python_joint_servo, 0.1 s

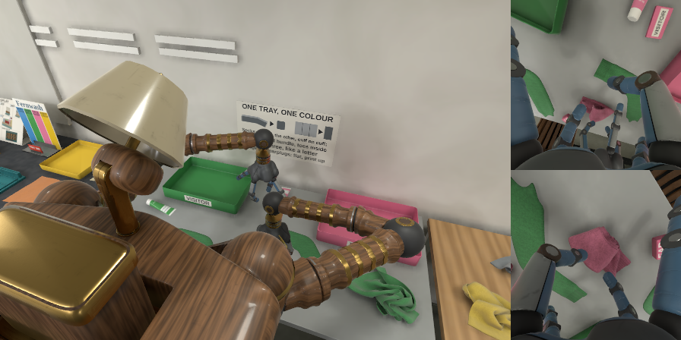R joints 49 88 -105 131 78 -81 -6, 502 -161 908, 1 -1 -100, 3 100 -1, 47, tips 0 -34 179, 144 0 159, 0 33 179, -144 0 160. L joints 16 88 -85 86 88 -94 -130, 708 -45 1029, 0 0 -100, 94 -34 0, 62, tips 0 41 179, 146 0 158, 0 -41 179, -145 0 158. Torso joints 318. Base. Camera -244 -368 1908, 75 28 -60, 35 -94 -1
right.servo_j([0.859, 1.541, -1.827, 2.282, 1.365, -1.409, -0.098])
right.gripper.move(0.047)
right.move_thumb(0.000, -0.034, 0.179)
right.move_index(0.144, 0.000, 0.159)
right.move_middle(0.000, 0.033, 0.179)
right.move_ring(-0.144, 0.000, 0.160)
left.servo_j([0.288, 1.538, -1.490, 1.507, 1.530, -1.648, -2.275])
left.gripper.move(0.062)
left.move_thumb(0.000, 0.041, 0.179)
left.move_index(0.146, 0.000, 0.158)
left.move_middle(0.000, -0.041, 0.179)
left.move_ring(-0.145, 0.000, 0.158)
torso.move(0.318)
base.move(0.000, 0.000, 0.000)

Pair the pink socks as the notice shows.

right.servo_j([0.986, 1.506, -1.824, 2.302, 1.355, -1.337, -0.161])
right.move_index(0.146, 0.000, 0.157)
right.move_middle(0.000, 0.033, 0.178)
right.move_ring(-0.147, 0.000, 0.157)
left.servo_j([0.287, 1.538, -1.490, 1.506, 1.530, -1.648, -2.275])
left.move_index(0.146, 0.000, 0.157)
left.move_ring(-0.146, 0.000, 0.158)
